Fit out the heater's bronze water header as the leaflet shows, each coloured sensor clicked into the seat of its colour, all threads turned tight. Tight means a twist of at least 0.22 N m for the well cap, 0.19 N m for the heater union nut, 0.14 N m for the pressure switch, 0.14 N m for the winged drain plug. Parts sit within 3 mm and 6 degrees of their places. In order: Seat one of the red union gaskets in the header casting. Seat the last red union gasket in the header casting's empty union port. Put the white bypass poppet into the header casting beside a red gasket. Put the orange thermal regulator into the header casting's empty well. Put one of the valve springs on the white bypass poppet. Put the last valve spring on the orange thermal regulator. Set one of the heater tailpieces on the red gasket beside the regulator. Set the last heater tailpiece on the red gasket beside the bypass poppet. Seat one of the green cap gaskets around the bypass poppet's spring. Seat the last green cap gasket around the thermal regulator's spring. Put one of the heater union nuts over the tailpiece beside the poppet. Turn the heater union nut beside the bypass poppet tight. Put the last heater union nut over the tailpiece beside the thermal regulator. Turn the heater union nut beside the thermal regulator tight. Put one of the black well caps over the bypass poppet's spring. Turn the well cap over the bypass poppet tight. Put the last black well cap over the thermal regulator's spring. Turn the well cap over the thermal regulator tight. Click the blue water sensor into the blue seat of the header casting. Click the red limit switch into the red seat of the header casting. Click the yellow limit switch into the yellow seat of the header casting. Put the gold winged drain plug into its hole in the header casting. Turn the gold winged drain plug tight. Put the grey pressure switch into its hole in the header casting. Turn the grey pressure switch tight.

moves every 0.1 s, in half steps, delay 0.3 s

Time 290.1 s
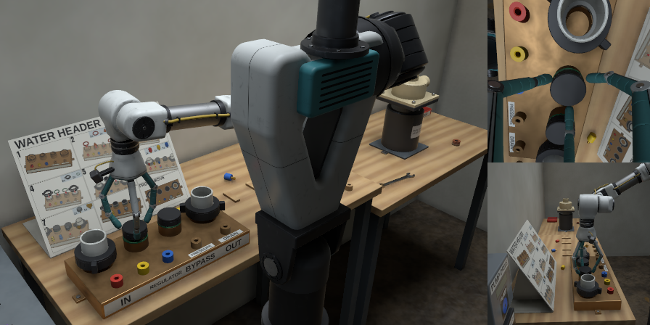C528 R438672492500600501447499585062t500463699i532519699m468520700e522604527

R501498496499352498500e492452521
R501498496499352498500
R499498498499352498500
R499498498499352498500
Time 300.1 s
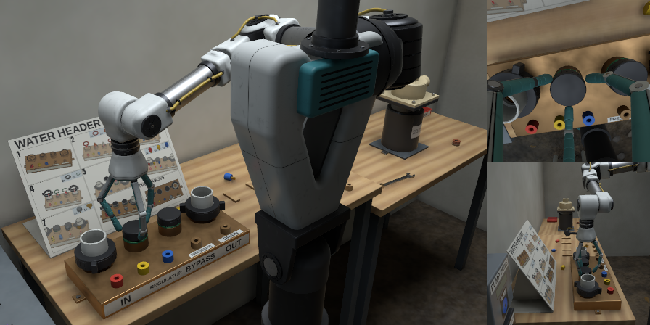C528 R438672492500600500600500500056t500465700i530517700m471517700e513572536

R499500498500604500500t500507499i492496498m507495498
R499500498500638500500t500513497i485492496m513492496
R499500498500652500500t500516496i481489495m518489494e515534500
R499498498502656499500
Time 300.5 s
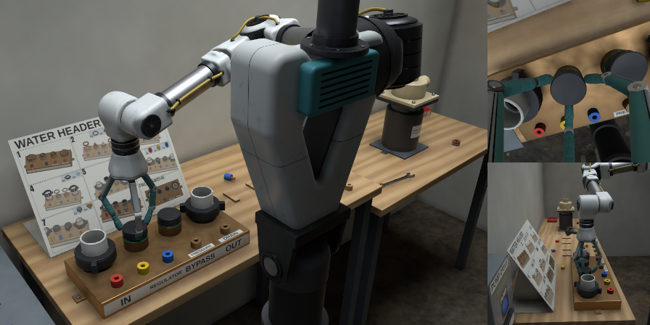C528 R438672491500600500596499472054t500466700i529517700m472517700e514573536

R501498498502658499500
R501498498500658500500m517489495
R501498498500660500500e516536497
R501498498500658500500
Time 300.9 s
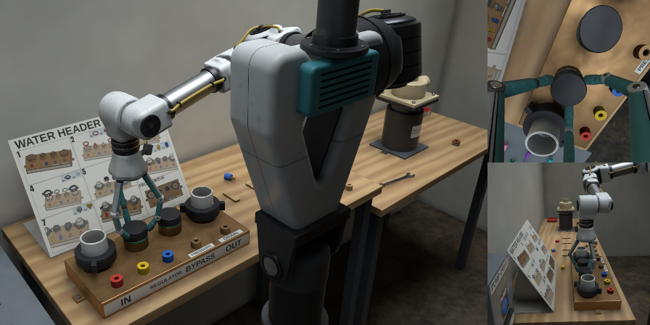C528 R438672492500600500542500409052t500467699i528516699m473516699e516579536

R501498498500658500500
R501498496500658500500
R501498496500660500500
R501498496500660500500e513544488
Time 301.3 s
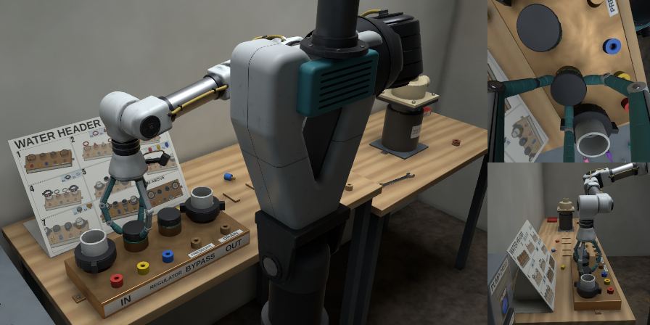C528 R438672492499600499456499410052t500467699i528517699m473516699e518585535

R501498496500660500500
R501498496500658500500
R501498496500658500500
R501498496500658500500t500514497i483487495e510548478
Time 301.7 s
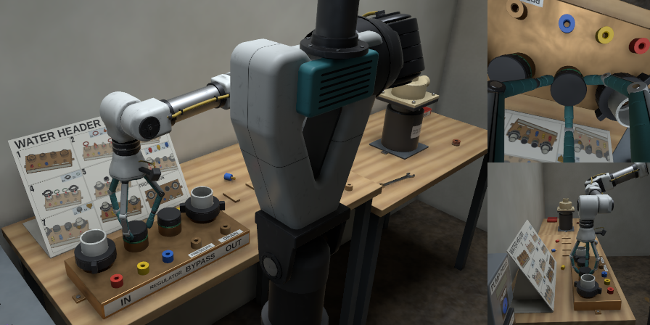C528 R438672492499600500403499477052t500467699i528517699m473516699e520593533

R500498494500658500500
R500498494500658500500
R500498494500658500500
R500498494500658500500e506554465
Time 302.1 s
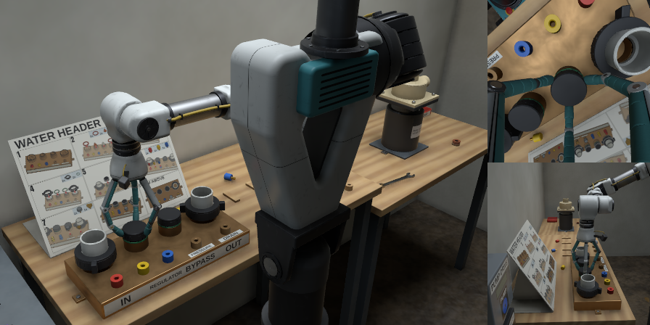C528 R438673492499600500421499561052t500467699i528516699m473517699e522601529

R498498494500652500500
R498498494500610500500
R498498494500562500500
hold
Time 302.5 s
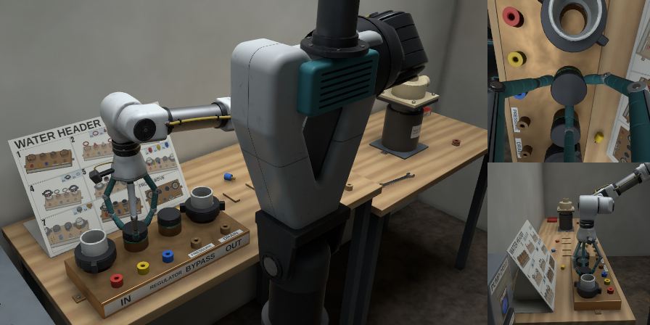C528 R438673492500600500496500600052t500467699i529516699m473517699e523610524

hold
Ri482489495m516487495
hold
Rt500507499i491494498m508493498
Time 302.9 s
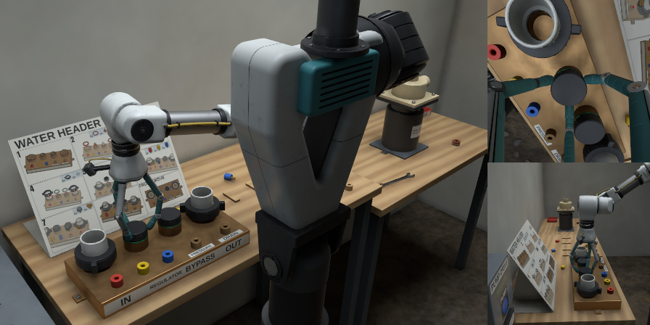C528 R438673492500600500523500597052t500467699i529516699m473517699e523612522

R499496496t500499500i500499500m500501500
Ri501500500m500501500
Rt500498500i501500500m499501500
R499496498500476500500t500498500i502500500m499500500
R499498498500432500500t500497500i502500500m498501500
R499500498500390500500t500498500i503501500m498501500e497456532
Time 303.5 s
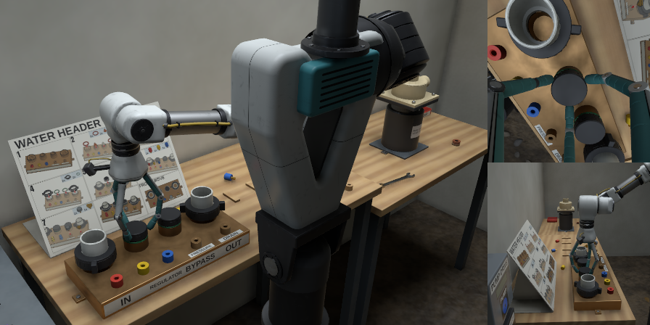C528 R438673492500600500523500597056t500466699i530518700m472518700e523612521

R499500498500366500500i502501500
R500498500500356500500m498501500
R502498499500354500500
R501498498500352500500t500499500m498500500
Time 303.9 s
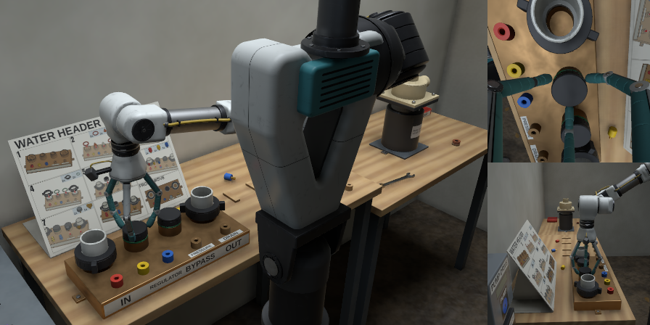C528 R438673491500600500485500599060t500463699i532519700m469519700e523610524

R501498498499352498500e491448528
R499498498499352498500
R499498498500352500500
R499498498500352500500
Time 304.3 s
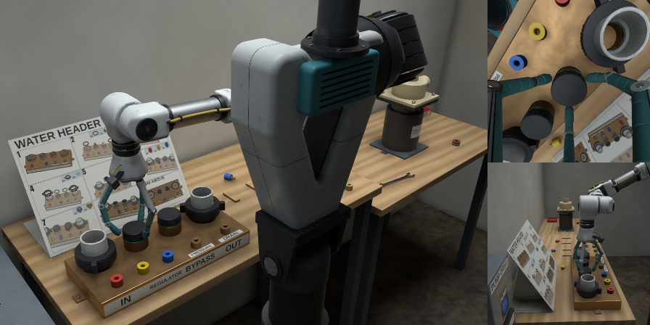C528 R438673492499600500417499557062t500463699i533519699m468519700e522601529

R499498498500352500500e490452517
R501498498500352500500
R499498498500354500500
R501498498500354500500
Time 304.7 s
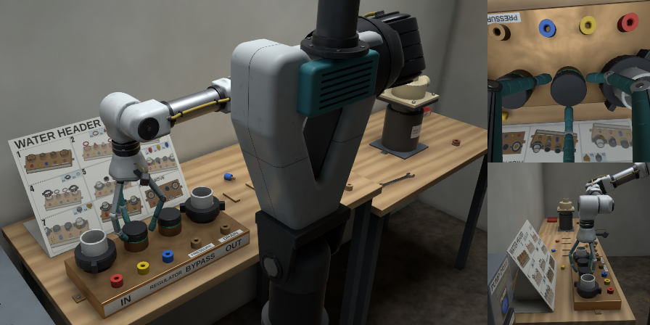C528 R438673492499600500405500467063t500463699i533519699m467519700e519592533

R499498498502352499500
R501498496502352499500e486456508
R499498496502352499500
R499498496500352500500
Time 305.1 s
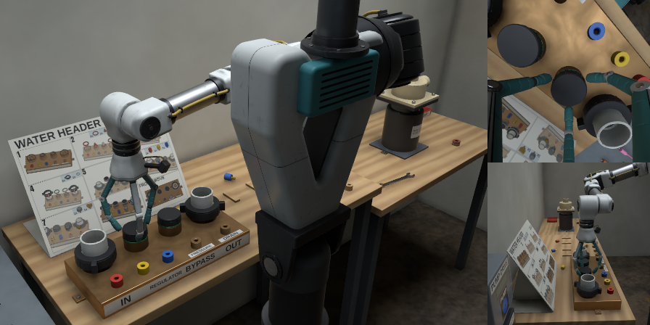C528 R438673492499600500459500409063t500463699i533519699m467519700e518585535

R501498498499352498500
R499498498500352500500
R499498498500352500500
R499498496500352500500e488464501
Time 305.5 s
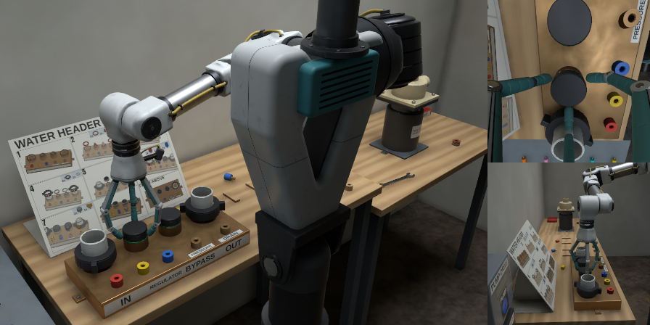C528 R438673492500600500540500408063t500463699i533519699m467519700e516579536

R499498496500352500500
R501498498502376499500
R501498498500420500500
hold
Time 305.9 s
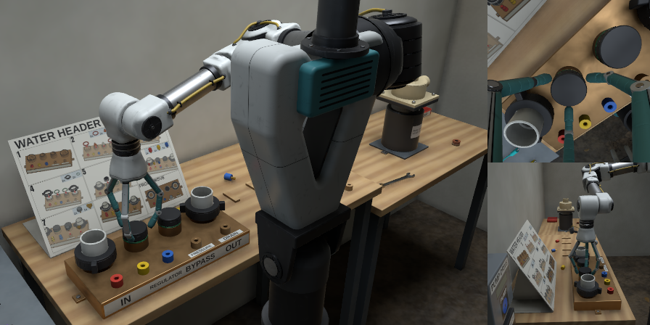C528 R438673492500600500591500458063t500462699i533519699m467519700e514575536

R499498498
hold
hold
R499498498500504500500t500502501i498499500m502498500
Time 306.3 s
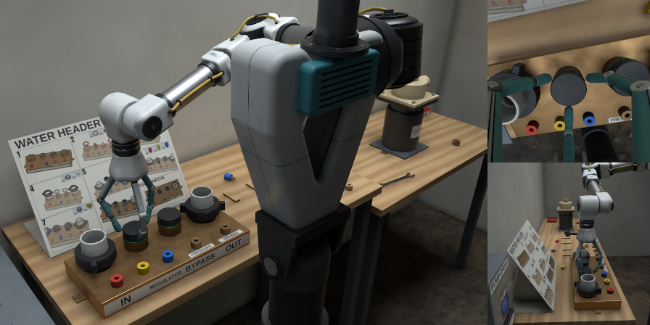C528 R438673492500600500600500501063t500462699i533519699m467519700e513571536

R499498498500508500500t500504501i496498500m504497500
R499498498502512499500t500505500i496498500m504497500
R499498496502524499500t500506500i496498500m505498500
R499498496502560499500t500501500i496497500m501500500
R499498498500600500500t500502500i498499500m502498500
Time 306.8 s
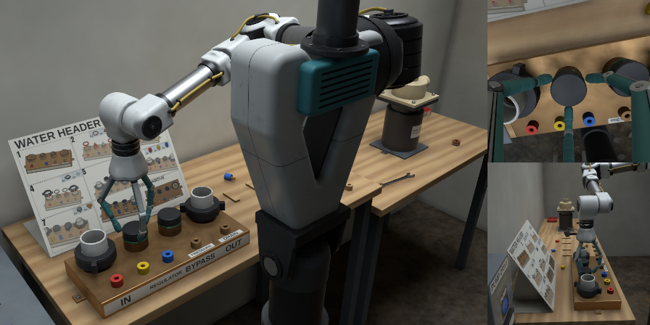C528 R438673492500600500600500499057t500465700i531518700m470517700e513571536

R501498498501630502500t500507498i491495498m508493498e513526502
R501500498501644502500t500513497i484492496m515489496
R501498498501650502500t500515496i481490495m518488495
R501498498500652500500
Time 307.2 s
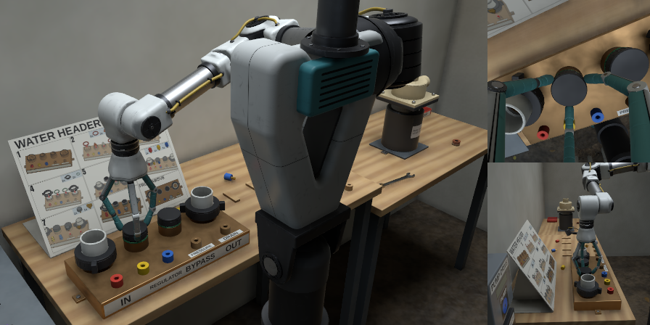C528 R438673492500600500593500464055t500467700i530516700m471518700e514574536

R499498496500652500500
R499498496500652500500e511534495
R499498496500652500500m518489495
R499498496500652500500
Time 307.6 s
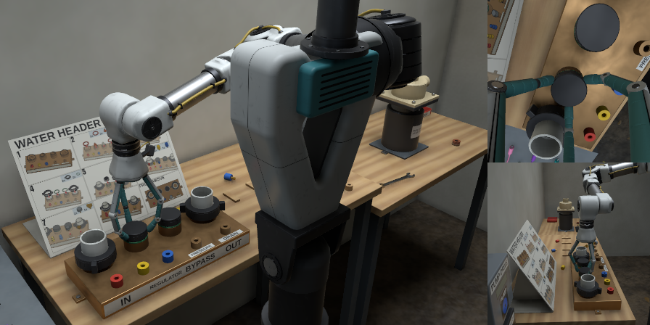C528 R438673492499600500546500411052t500468699i528516699m471517700e516578536

R499498496500652500500
R499498496502652499500
R499498496502652499500i481492495e511540488
R499498496502652499500
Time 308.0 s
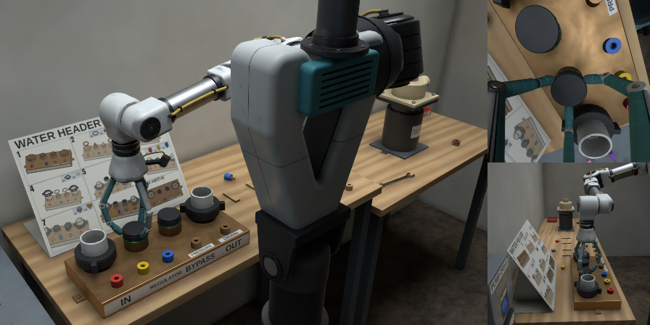C528 R438673492500600500455500411052t500468699i528516699m472517700e518586534

R499498498501652502500
R499498498501652502500
R499498498501652502500e514546483
R499498498500648500500
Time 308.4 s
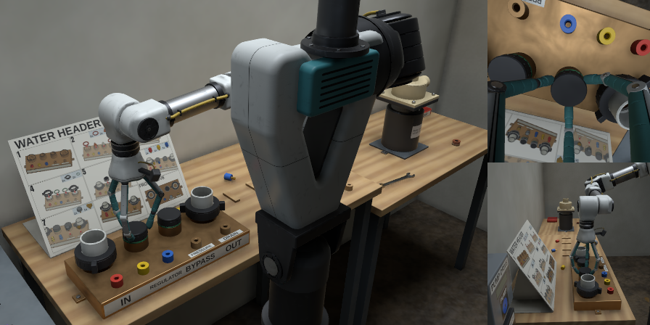C528 R438673492500600500403500475052t500468699i528516699m472517700e519593532

R499498498500622500500
R499498498500594500500
R499498498502572499500
R499498498502560499500
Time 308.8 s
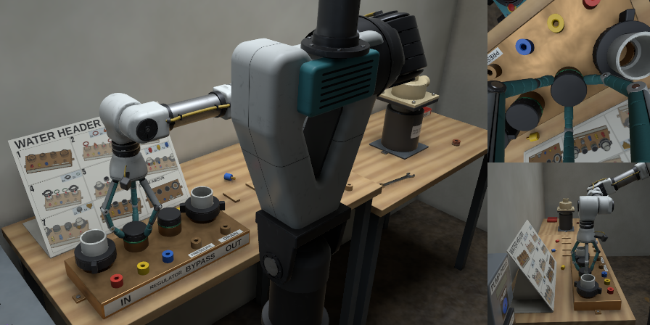C528 R438673492500600500416500555052t500468699i528516699m471517700e521601529

R499498498502558499500
R499498498500554500500i480494495m516487495
R499498496500546500500e503510495
R499498496500534500500i478497495m514485495
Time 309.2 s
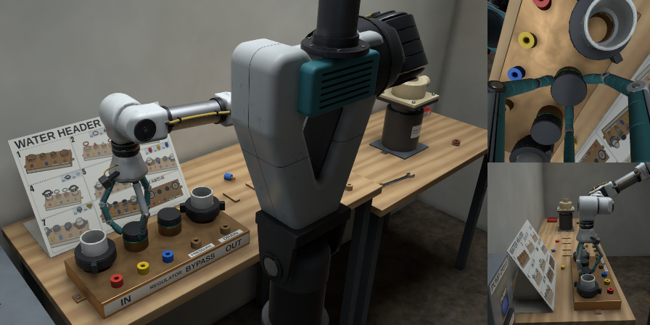C528 R438673492500600500443500582052t500468699i529515699m473518699e522604527

R499498498500494500500t500513497i477498495m512483495
Ri476499495m512481495
hold
hold
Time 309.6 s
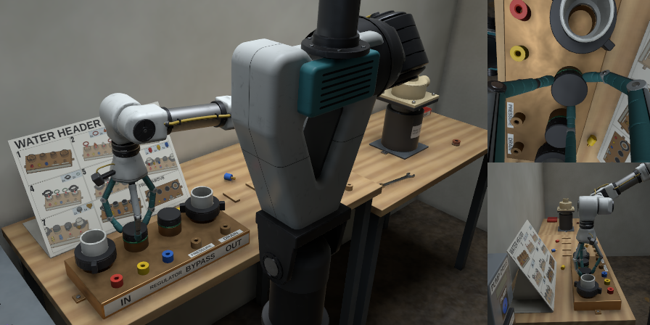C528 R438673492500600500467500594052t500469699i531513699m475520699e522606526

hold
Rt500510498i484496496m511488496
R501496498t500503499i494499499m504496499
R501494498t500499500i500501500m499500500
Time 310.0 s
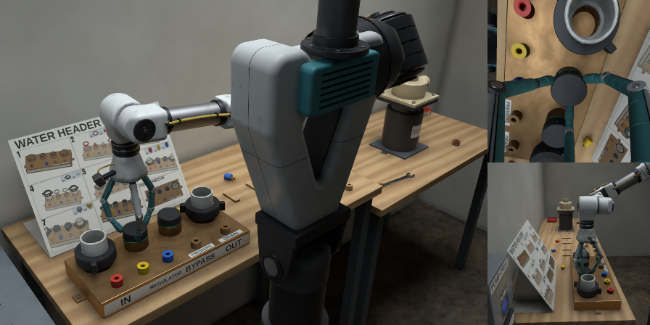C528 R438673492500600500459500591052t500468699i529515699m472518699e522605526

R501492498t500499500i501501500m499500500
R501486498t500499500i501502500m498500500
R499476498t500498500i501502500m498501500
R499458496t500494500i504503500m495503500
R499444496t500493500i505504500m494503500
R499432496m495502500
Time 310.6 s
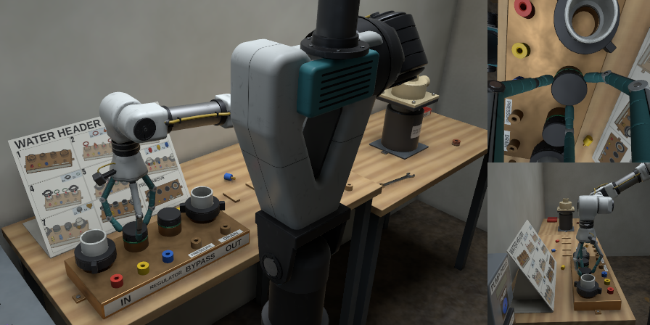C528 R438672492500600500459500591057t500466699i532516700m471518699e522605527

R499430496i501502500e490464515
R499446496e492466515
Rm499500500
R501488498
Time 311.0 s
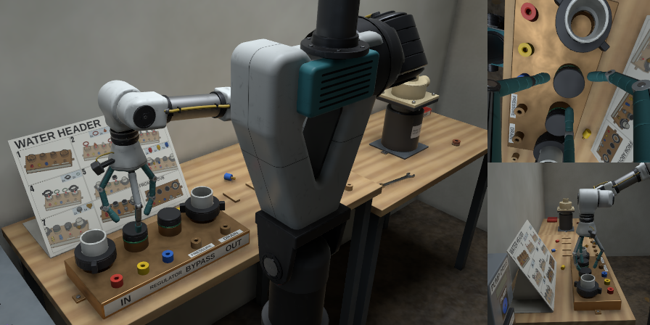C528 R438663492500600500459500591070t500459699i537520699m465521699e521601528

R501496498
hold
hold
R509500516502480499500t500505500i495497500m505497500
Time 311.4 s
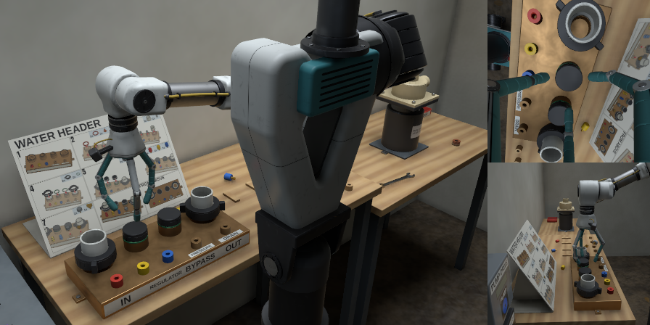C528 R438658492500600500459500591070t500459699i536521699m464521699e520598530

R519502538503456497500t500511500i490495500m509494500
R534506565503426495500t500511500i489494500m510494500
R544508587504404493500t500511500i490494500m510494500
R552512600504388493500t500504500i493496499m507496499
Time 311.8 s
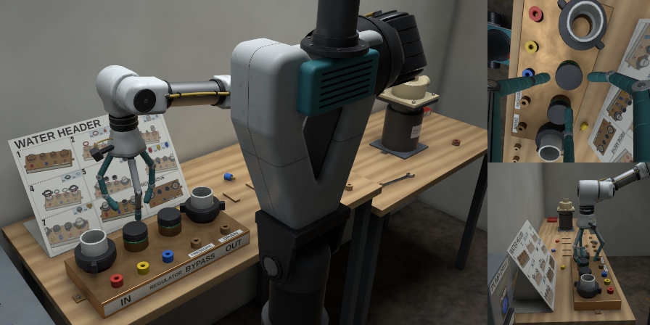C528 R439659494501600501451500587059t500464699i532518700m468518699e522597531

R553512605504380491500t500517496i478487493m522487493
R556512607503378489500t500502500i499499500m501499500e562450542
R554510607502378487500t500512497i486492496m513492496e561448538
R554510607500378485500t500493503i510506504m490506504
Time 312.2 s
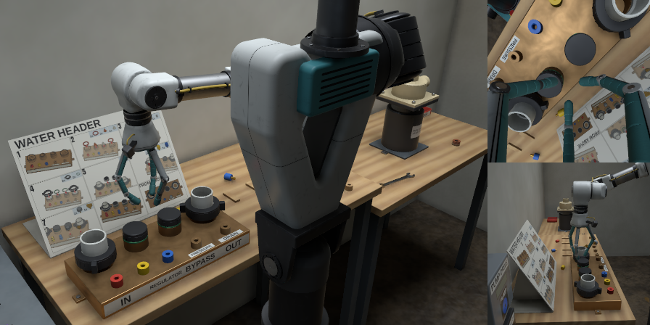C528 R447661510503600504412501547029t500477698i517510698m483510697e531591538

R554510607500378485500
R553510605497378484500
R555512605499376484500t500498500
R554510607497376482500i501501500
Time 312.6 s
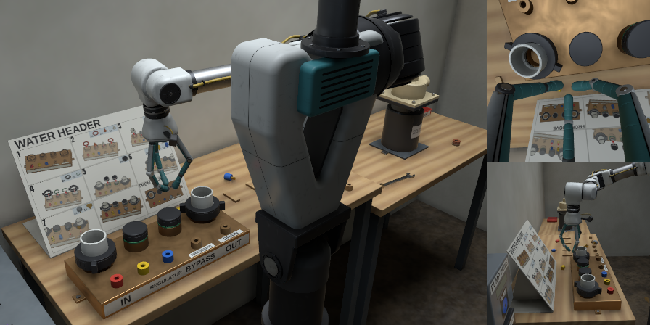C528 R456663528506599508402508481029t500478699i518510699m482510699e540583544

R554512607496378480500e546462516
R554512607496378478500e539462514
R554512607496378478500
R555512605495378476500
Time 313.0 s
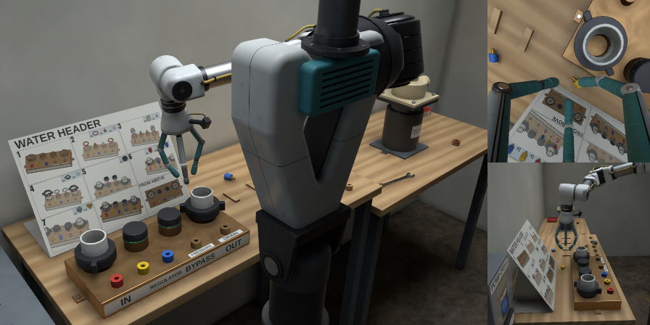C528 R465665546509599512437515423036t500476699i521512700m479512700e549578547

R555514605493378477500
R553518605493380475500
R554522607492380473500
R553528603492380471500e511486503
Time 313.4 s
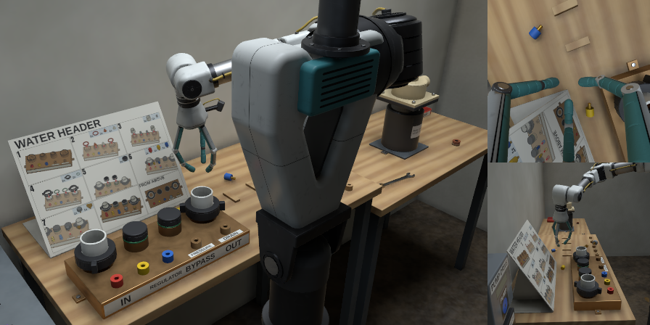C528 R474667564512598516501516401036t500476699i521512700m479512700e554573548

R552534601492382471500e507490502
R547546589490394474500
R538556572491414478500
R524558545496442485500
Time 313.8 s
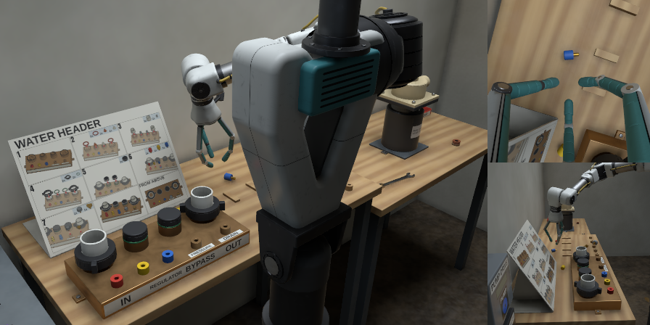C528 R483672581515597520564506423036t500476699i521512700m479512700e557570549

R512554521
R504536505
hold
R499504498
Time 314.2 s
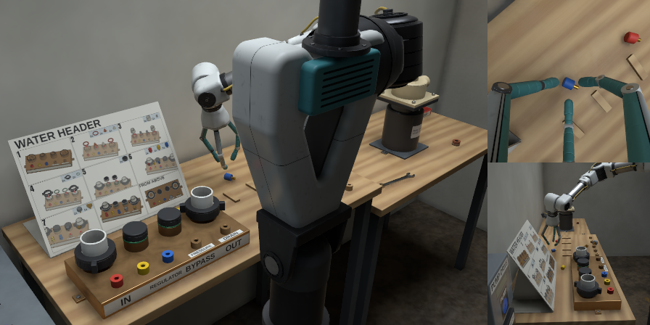C528 R488681591517596522588495453036t500476699i521512700m479512700e555573548

hold
hold
hold
R501516496
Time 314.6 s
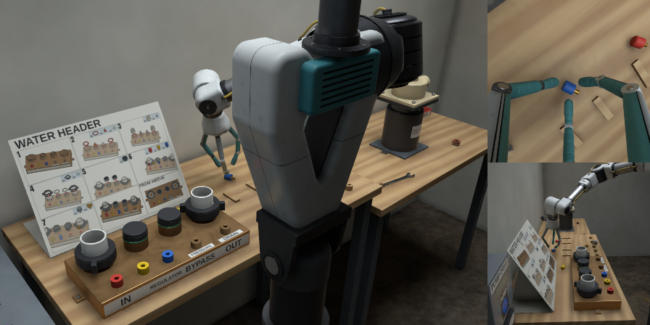C528 R488684592517596523589495455036t500476699i521512700m479512700e555575548

R501534496499500502500
R501544496
R499542498
R499528496500500500500
hold
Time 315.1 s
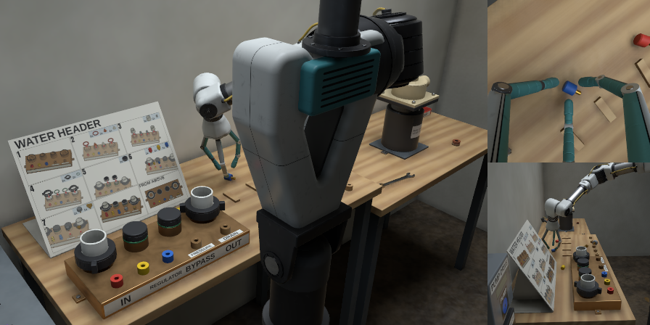C528 R488688592516596522589495455036t500476699i521512700m479512700e554577547

hold
hold
hold
Rt500505500i495497500m505497500
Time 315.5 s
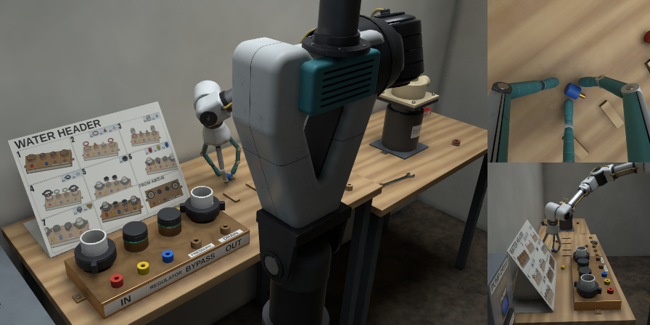C528 R488692592516596522589495455036t500476699i521512700m479512700e553579547

Rt500511500i490494500m510494500
Rt500512500i489494500m511494500
Rt500501500i497498499m503499499
Rt500502498i490495496m509496496
Rt500509495i482491491m518491492
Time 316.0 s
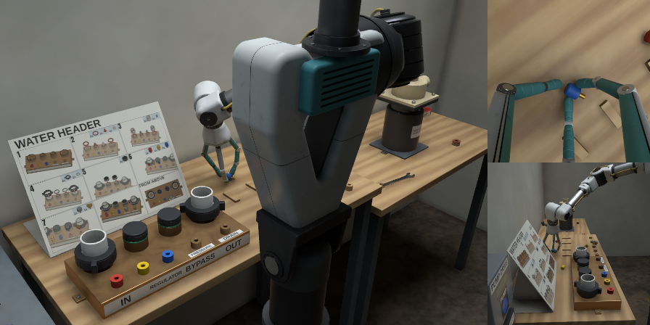C528 R488692592516596522589495455020t500486699i516508701m485508700e553579547

Rt500515493i476488489m523488489
Rt500512495m523490490
R501490498m524490490
R501478498t500510497
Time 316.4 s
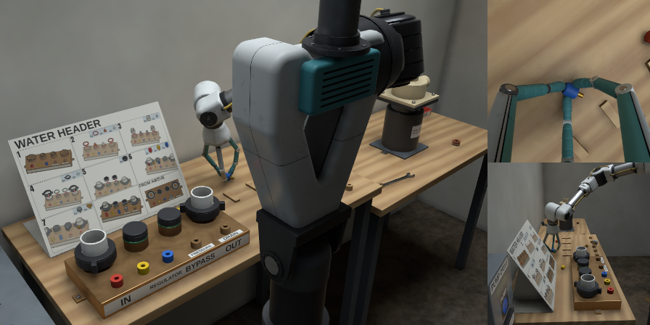C528 R488692592516596522589495455016t500488697i514505699m485506699e553579547

R499456498
R499434498e515462510
R499422498e517460510
R501428498e517464508
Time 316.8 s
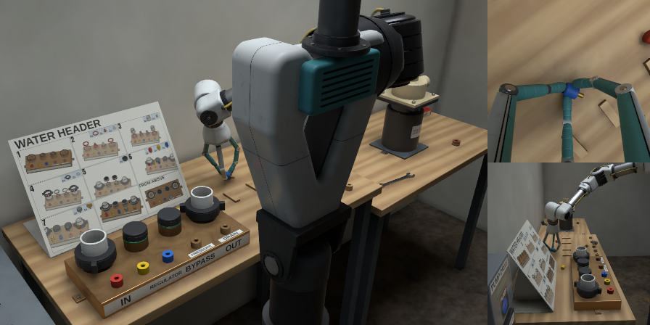C528 R488690592516596522589495455015t500489697i514505698m485505698e554578547

R501456496e509480504
R499496496i477491491m524491491
R501520496
R499522498
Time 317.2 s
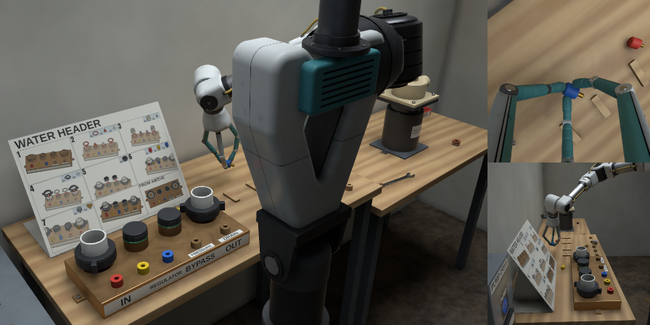C528 R488679592516596522589496455015t500489697i514505698m485505698e557572548

hold
hold
hold
Rt500510497i476492490m524491490 B499500500
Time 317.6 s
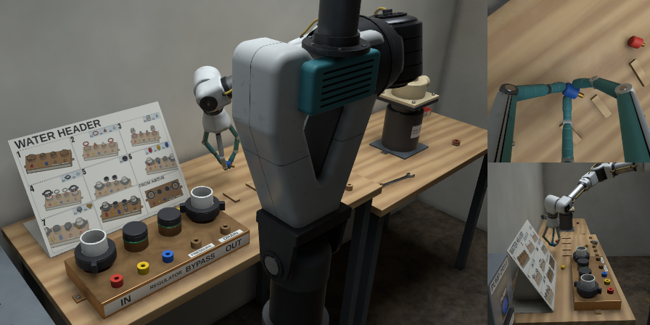C528 R488682592516596522589495455015t500489697i514505699m485505698e556573548

B492500500
B478500500
B462500501
B450500501
B443500501
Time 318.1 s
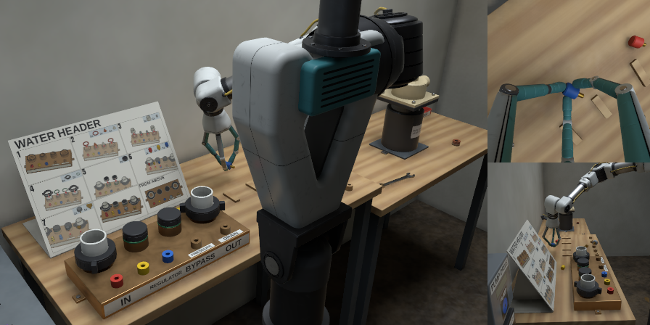C528 R489683590517596522589495455015t500489697i514505698m485505698e558573545

Rt500509497m525492490 B442500500
B447500500
B457500500
R498500499 B471500500
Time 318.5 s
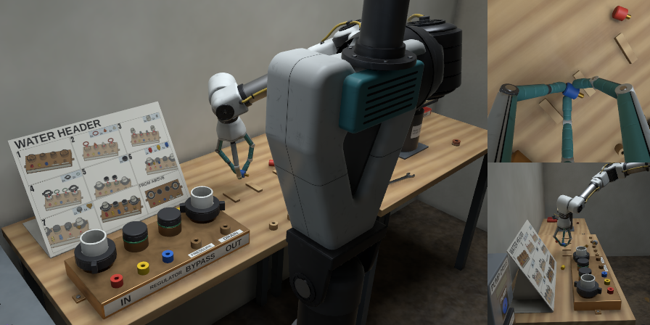C528 R503682574516596522589495455015t500489697i514505698m485505698e573573528

B487500500
hold
hold
hold
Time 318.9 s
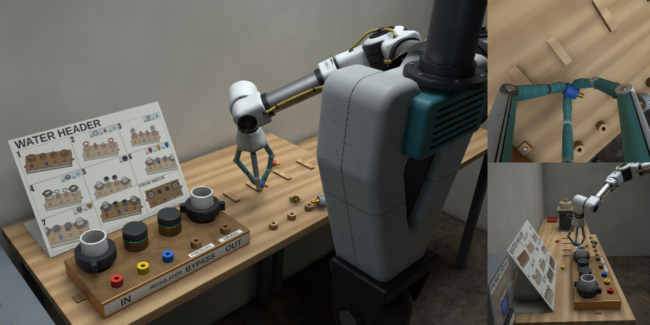C528 R514682561516596522589496455015t500489697i514505698m485506698e581573518

hold
hold
hold
R497478490501500502500
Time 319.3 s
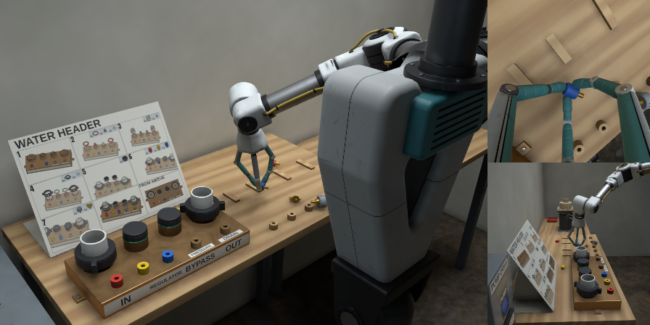C528 R514683562516596522589495455015t500489697i514505698m486506698e581573518

R496460478504500505500
R489450447509498518500i475493490m526493490
R483452411518498532500
R474462374525496549500
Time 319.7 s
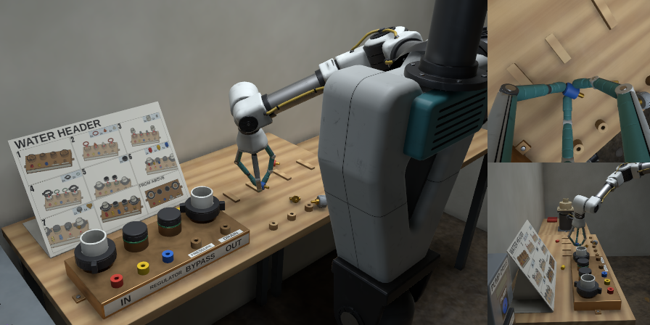C528 R514682561516596522589495455015t500489697i514505698m486506698e581573518

R467470349527496559500
R459478337527494565500
R452482335526494567500
R442484338524494568500
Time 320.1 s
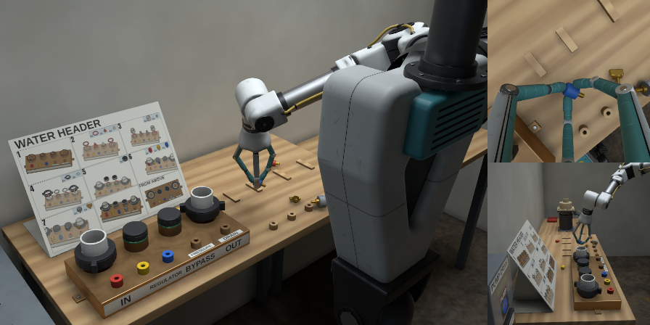C528 R509674548498595533589517457015t500489697i514506699m486506698e598572518

R433486342524492568500
R422488348523492571500
R414492354523490571500e484608459
R406492363523488571500e464612454
